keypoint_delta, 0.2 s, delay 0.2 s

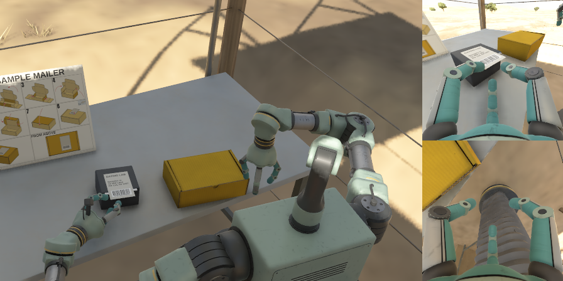R 285 1155 1280, 4 100 -3, 75 -5 -66, 67, tips 0 -42 146, 36 21 147, -36 21 147. L -153 1209 1180, 44 10 89, 80 -50 -34, 34, tips 0 25 147, 22 -12 146, -22 -13 147. Base. Camera 1291, 8 62 78, 99 -12 0

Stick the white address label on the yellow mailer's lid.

R500500501497501502503501496t500501500i500500500m500501500 L503503534488507506513492495t500492498i491506497m510506497 B500500500
